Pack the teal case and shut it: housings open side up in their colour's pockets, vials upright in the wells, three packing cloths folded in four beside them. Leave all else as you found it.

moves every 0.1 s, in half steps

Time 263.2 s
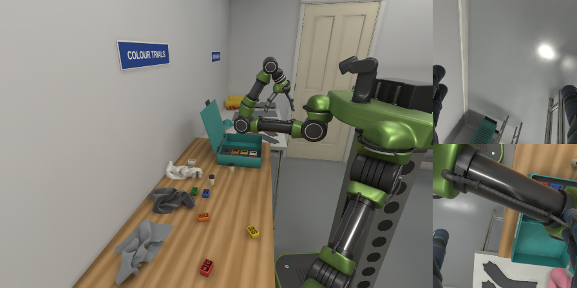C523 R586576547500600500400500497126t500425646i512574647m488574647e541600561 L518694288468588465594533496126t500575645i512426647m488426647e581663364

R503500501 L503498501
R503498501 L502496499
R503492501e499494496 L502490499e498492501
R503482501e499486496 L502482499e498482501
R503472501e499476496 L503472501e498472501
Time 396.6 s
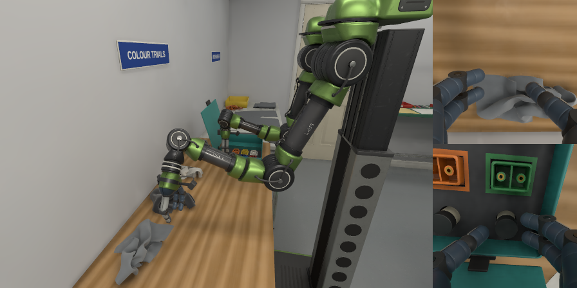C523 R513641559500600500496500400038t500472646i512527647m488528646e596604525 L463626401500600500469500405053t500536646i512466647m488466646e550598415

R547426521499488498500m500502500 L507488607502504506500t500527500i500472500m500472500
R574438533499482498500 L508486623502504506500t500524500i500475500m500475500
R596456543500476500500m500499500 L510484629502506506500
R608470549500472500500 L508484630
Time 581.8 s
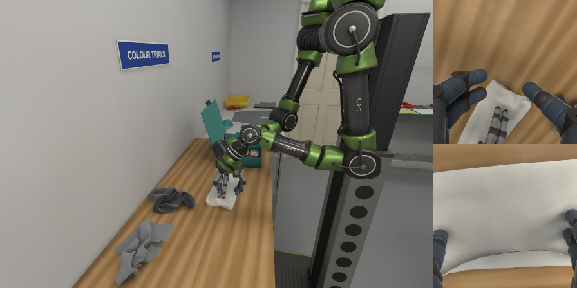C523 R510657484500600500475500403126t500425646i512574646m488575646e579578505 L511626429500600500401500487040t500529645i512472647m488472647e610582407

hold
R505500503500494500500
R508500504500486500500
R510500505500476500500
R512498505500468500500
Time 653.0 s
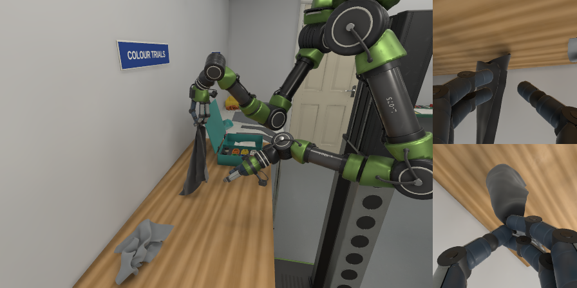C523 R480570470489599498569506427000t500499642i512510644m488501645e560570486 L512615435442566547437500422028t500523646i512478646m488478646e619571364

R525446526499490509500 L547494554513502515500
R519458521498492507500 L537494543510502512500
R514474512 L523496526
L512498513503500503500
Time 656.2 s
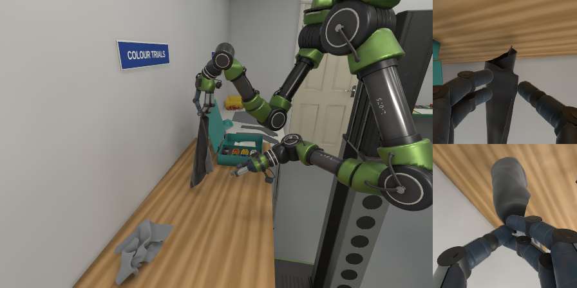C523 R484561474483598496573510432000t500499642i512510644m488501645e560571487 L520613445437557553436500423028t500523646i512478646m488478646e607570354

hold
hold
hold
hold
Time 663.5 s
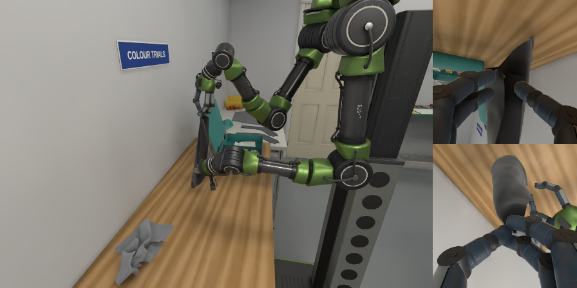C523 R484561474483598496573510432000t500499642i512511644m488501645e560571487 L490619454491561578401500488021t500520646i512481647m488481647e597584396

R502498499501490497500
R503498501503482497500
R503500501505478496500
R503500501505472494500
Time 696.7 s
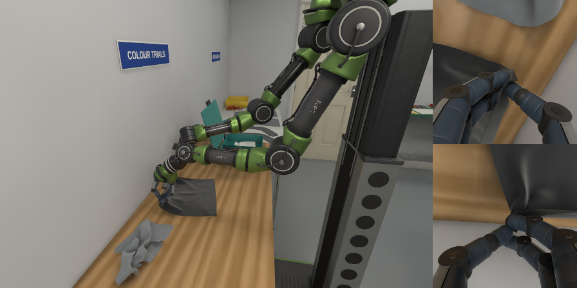C523 R445642505458591500500500400000t500500642i512512645m488501645e550566499 L443642441477597503403478493000t500506646i512497647m488495649e553580410

R531456484499500492500 L551458484499508496500
R536456488501500491500 L553456487497508497500
R542456495501500491500 L553456494
R547456497499500492500 L554456498
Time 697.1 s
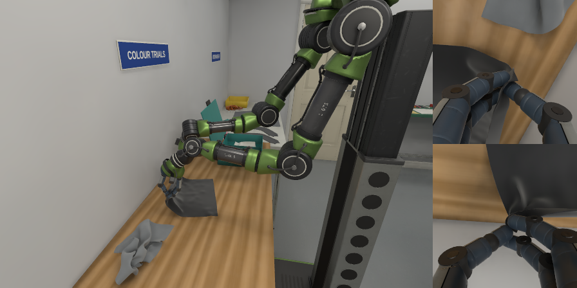C523 R450635503462593501500501400000t500500642i512512645m488501645e556570498 L451635439479598503402479497000t500506646i512497647m488495649e561582407

R555458501500500494500 L557460501499502498500
R559464502500500494500 L561464501
R564480503 L563478501500500500500
R564494503 L565494500501500504500
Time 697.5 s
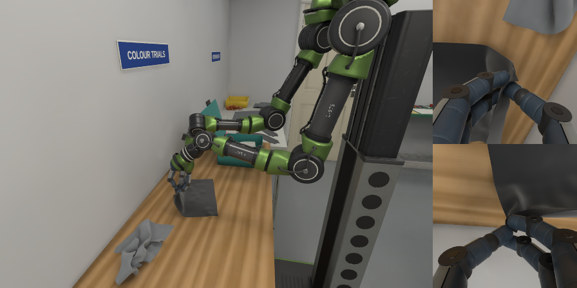C523 R461629503465594501500501400000t500500642i512512645m488501645e564575499 L462629439479598503402479498000t500506646i512497647m488495649e570584405

R564510503 L565510500502500506500
R564520503 L566522502502500508500
R564528503 L564528503501500508500
R562534503 L561534501501500508500
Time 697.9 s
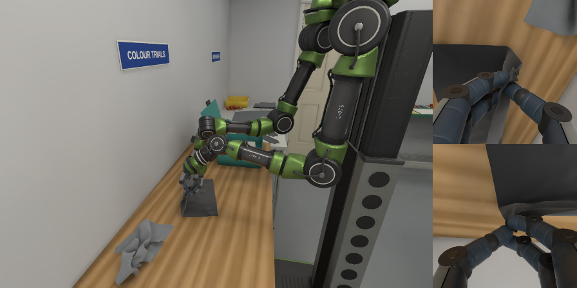C523 R471633503466594501500501400000t500500642i512512645m488501645e574579501 L473633440474597503403474497000t500506646i512497647m488495649e580585400

R559536502 L559536500
R555538501 L557540501502500506500
R551542503 L553542502502500508500
R549546503 L549546501502500508500
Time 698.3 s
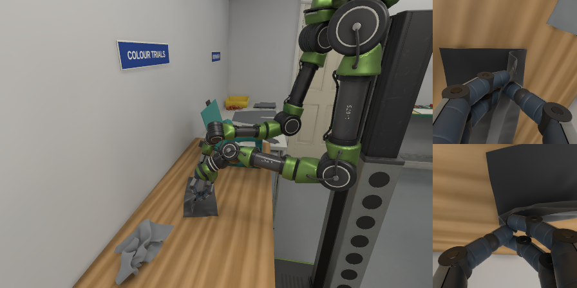C523 R480640503466594501500501400000t500500642i512512645m488501645e583582502 L482640440470595504404471497000t500506646i512497647m488495649e589585396

R547550502 L546550500501500508500
R545550502 L546552500500500506500
R545552502 L546552500501500508500
R542550501 L546552500502500508500
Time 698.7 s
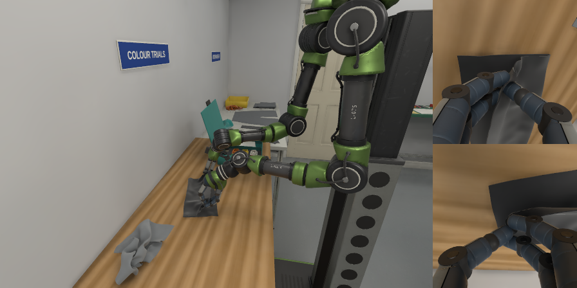C523 R488649504466594501500501400000t500500642i512512645m488501645e590584503 L489649440466594504406466497000t500506646i512497647m488495649e594584391

R538544501 L538544501502500508500
R530532501 L530534501502502506500
R519518500 L517520501
R509508501 L510510499501500502500
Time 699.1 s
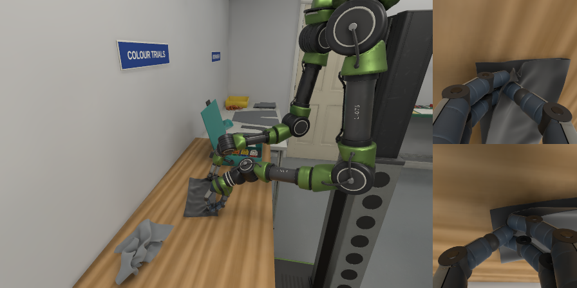C523 R493654504466594501500501400000t500500642i512512645m488501645e594584504 L494654440463593505407463497000t500506646i512497647m488495649e597584389

hold
hold
hold
L508498499
L513498500
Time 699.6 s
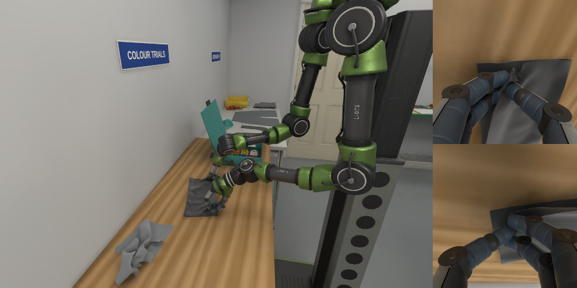C523 R493654504466594501500501400000t500500642i512512645m488501645e594584504 L494654440463593505407463497000t500506646i512497647m488495649e597584388

L516498499
L516498499
hold
hold
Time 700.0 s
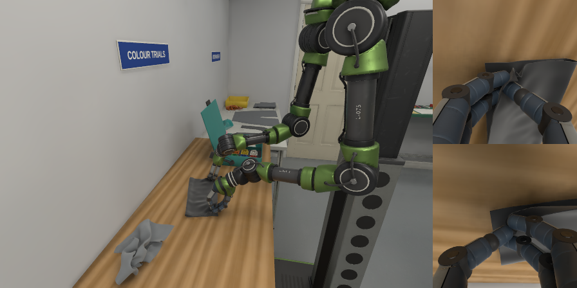C523 R493654504466594501500501400000t500500642i512512645m488501645e594584504 L496654440463593505407463497000t500506646i512497647m488495649e598583387

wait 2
Rt500510494i500490496m500489494 Lt500480489i500514493m500519490
Rt500500499i500495499m500498498 Lt500492494i500504496m500508494
Rt500488503i500501501m500509501 Lt500505498i500492499m500495497
Rt500484504i500503502m500513501 Lt500510500i500488500m500490498
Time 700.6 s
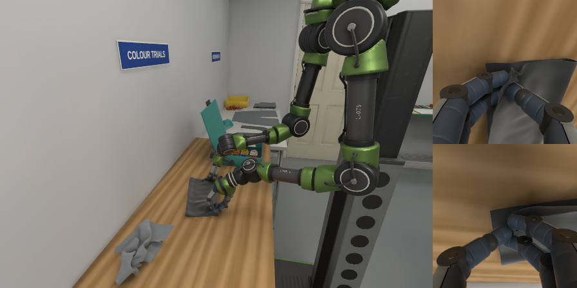C523 R493654504466594501500501400000t500497642i512512645m488503645e594584504 L496654440463593505407463497000t500506645i512495645m488494648e598583387

Rt500484504i500504502 Lt500512501i500488501m500490499
Rt500491502i500503501
Rt500497500 Lt500503500i500497500m500497500
hold
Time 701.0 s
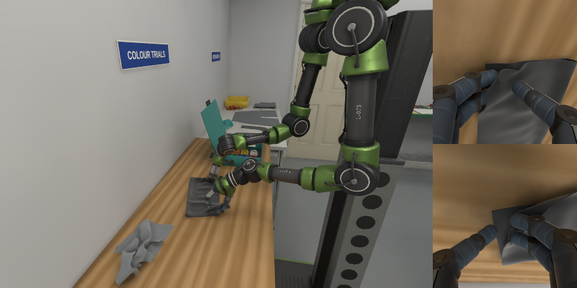C523 R493654504466594501500501400014t500483645i512515647m488515646e594584504 L497654440463593505407463497015t500517645i512484646m488485646e599583387

Rt500501500 Lt500499500i500501500
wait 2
R505498509 L512498498
R509498520 L526498496
R513496540 L546496494
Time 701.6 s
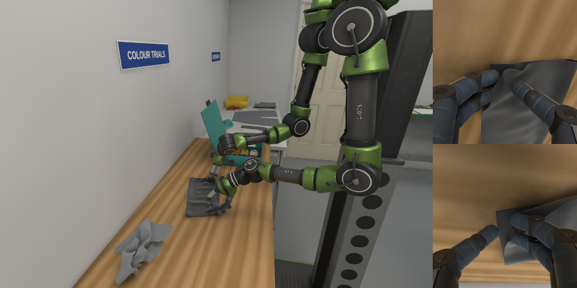C523 R493654506466594501500501400014t500484646i512515647m488515646e595584504 L499654440463593505407463497014t500516646i512485646m488485646e599583386

R516492551 L559492494
R515484548 L558484492
R511474534 L547476489
R506458519500500500500 L529460486
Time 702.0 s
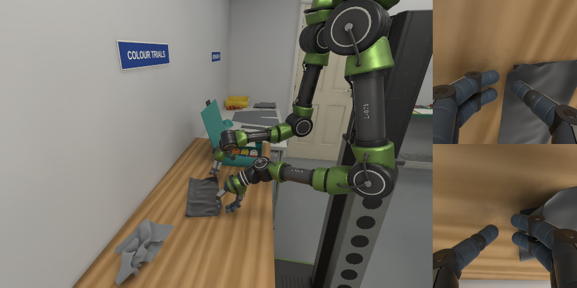C523 R495651513466594500500500400014t500484646i512515647m488515646e599585506 L508651438463593505407463497014t500516646i512485646m488485646e604581379

R501442508 L516444484
R498438501499500498500 L507436483499498498500
R497442497500500494500 L504438480500498494500
R497450490501500489500 L495442478501496489500
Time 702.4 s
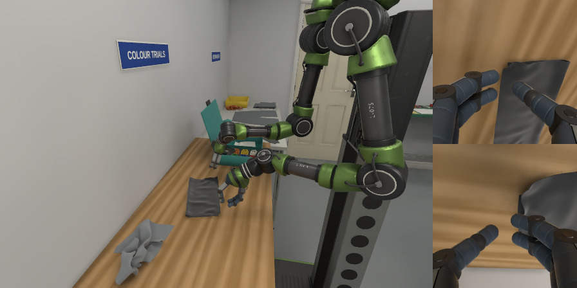C523 R495643514467594500500500400014t500484646i512515647m488515646e599585506 L509643435464593505407464496014t500516646i512485646m488485646e608579376

R496456482500500485500 L484448476501494485500
R497464472501500483500 L473452473501492483500
R496470461500500481500 L461456470501492483500
R495474451500500481500 L450458468501492483500
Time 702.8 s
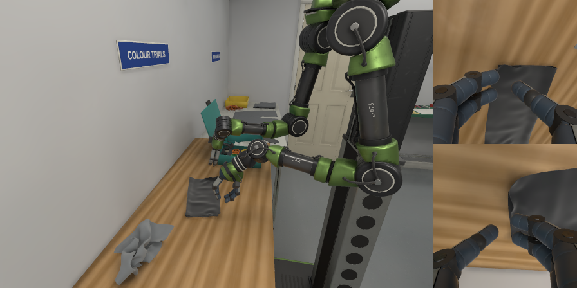C523 R494636509477597501500501400014t500484646i512515647m488515646e593584505 L504633430474597505404475492014t500516646i512485646m488485646e609580382

R496478447499500484500 L445462467501492483500
R497486451500500485500 L449470470500492485500
R500490460498500488500 L459478475501494489500
R500496475499500492500 L474486485500496494500
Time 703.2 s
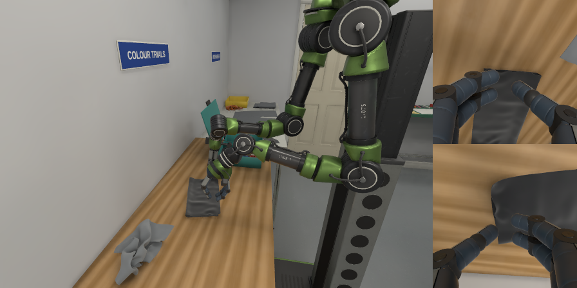C523 R493633501485599500500500400014t500484646i512515647m488515646e586583502 L496629426482598504402482488014t500516646i512485646m488485646e602583390

hold
hold
hold
hold
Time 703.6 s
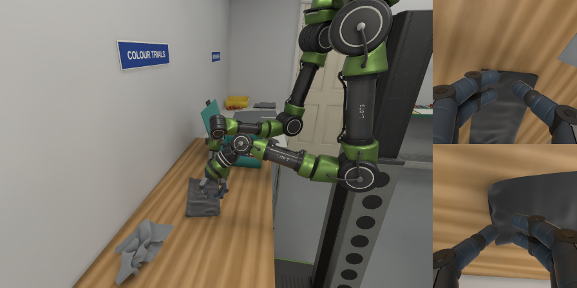C523 R493633500486599500500500400014t500484646i512515647m488515646e585583501 L495628425483598504402484487014t500516646i512485646m488485646e601583391

hold
hold
R501500502
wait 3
R501500496t500496500i500504500m500504500 L505498494499498498500t500504500i500495500m500496500
R499502492t500488500i500512500m500512500 L508498487499496496500t500511500i500489500m500489500
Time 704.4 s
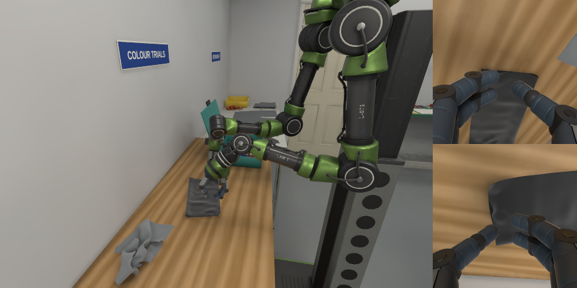C523 R493634500486599500500500400015t500484646i512516647m488515646e585583502 L495628425483598504402484487015t500517646i512485646m488484646e601583391

R495504485499500498500t500480500i500520500m500520500 L512496479499494492500
R493506479t500474500i500526500m500526500 L514494472499492490500
R492506475501498496500t500472500i500528500m500529500 L516492470498492488500
R493506473t500471500i500529500m500529500 L517492467498492488500
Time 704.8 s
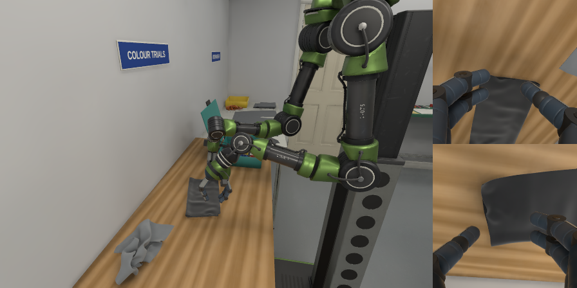C523 R492635497488599500500500400065t500458646i512540647m488540647e583582500 L497628421488599503402489483035t500527646i512475646m488474646e601583392

R493506473501500496500t500472500i500525500m500527500 L517492467496492489500
R492506475t500479500i500521500m500521500 L519494467496490489500
R492508475499500496500i500514500m500513500 L519494469498490488500
R492508475t500492499i500510499m500509499 L517494469498490488500
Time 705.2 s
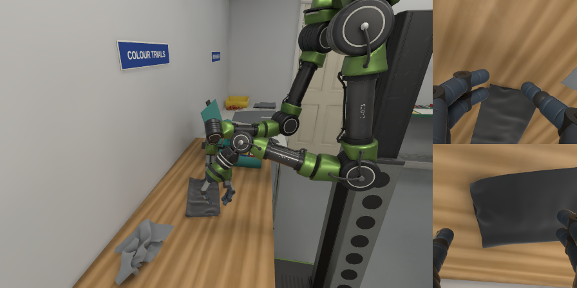C523 R490636492490600500500500400122t500429646i512569648m488569647e579581498 L500627415495600501403495478036t500527646i512474646m488474646e601583393

R491508473499500496500 L515494474499492490500
R494508475 L512494479498494492500
R492506475499500498500 L508496487
R494506475499500498500m500501500
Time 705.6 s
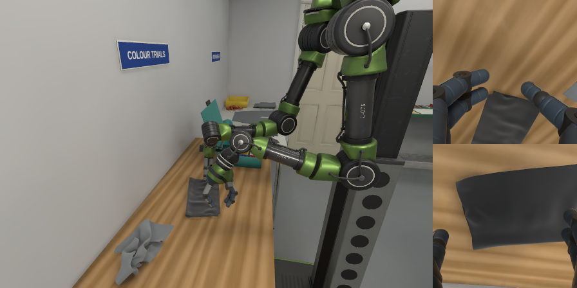C523 R489638488492600500500500400126t500425645i512573647m488573647e576579496 L502626411500600500403500474036t500527646i512474646m488474646e601583394

R492508475501498496500
R491506473
R492508475499500496500
R494508475499500496500
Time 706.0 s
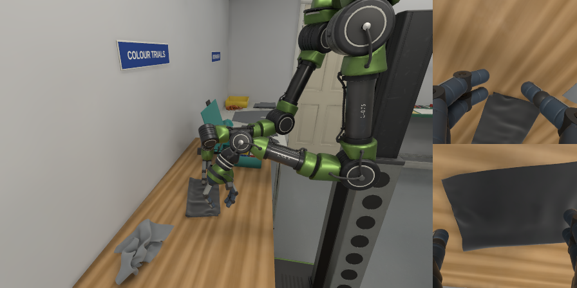C523 R487639483494600500501500400126t500425645i512573647m488574646e572578494 L502626411500600500403500474036t500527646i512474646m488474646e601583394

R492506475
R494506475
R492506475499500498500
R492508475501500496500
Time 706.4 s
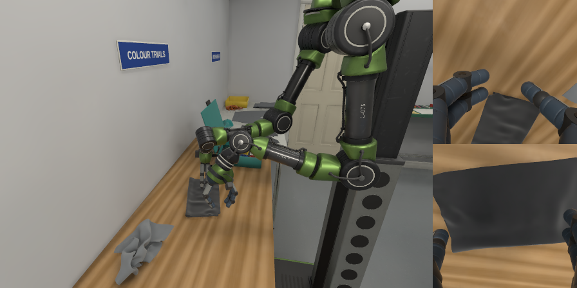C523 R485640479496600500501500400126t500425645i512573647m488574646e569576492 L502626411500600500403500474036t500527646i512474646m488474646e601583394

R492508475
R492508475501500496500
R495510477499500496500
R493512477499500496500
